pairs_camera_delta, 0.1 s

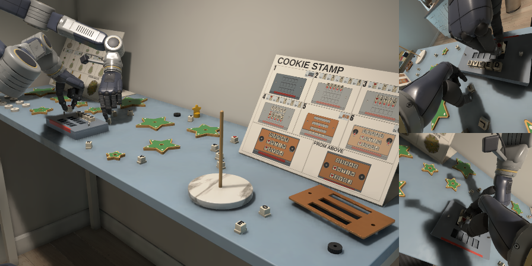R -434 -89 1420, -12 92 37, 71 -18 68, 4, tips 16 33 124, 17 58 125, 7 45 63, -10 43 56, -22 42 51. L -313 -67 1456, 0 94 34, 1 -34 94, 21, tips 15 -22 124, 15 -72 125, 6 -43 74, -9 -40 66, -21 -39 60. Base. Camera 473, 0 -94 -34

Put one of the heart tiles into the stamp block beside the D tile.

R: position x=+0 y=+3 z=+1 rotation rx=-0.3 ry=+0.3 rz=-0.1 grip=-4 thumb thumb_x=+2 thumb_y=+16 thumb_z=-5 index index_x=+2 index_y=-16 index_z=-6 middle middle_x=+0 middle_y=+0 middle_z=+0 ring ring_x=+0 ring_y=+0 ring_z=+0 little little_x=+1 little_y=-1 little_z=+0 | L: position x=+0 y=+0 z=+0 rotation rx=+0.1 ry=+0.0 rz=+0.0 grip=-1 thumb thumb_x=+0 thumb_y=+0 thumb_z=+0 index index_x=+0 index_y=+0 index_z=+0 middle middle_x=+0 middle_y=+0 middle_z=+0 little little_x=+0 little_y=+0 little_z=+0 | base forward=+0 left=+0 turn_left=+0.0
